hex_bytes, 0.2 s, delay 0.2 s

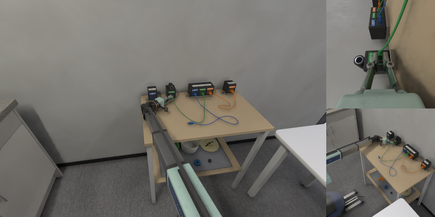R 58 662 1003, 77 0 64, 0 100 0, 11. Base. Camera 709, 0 61 79, 100 0 0

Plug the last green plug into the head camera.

7C38008287FF7E7800FF9800800800
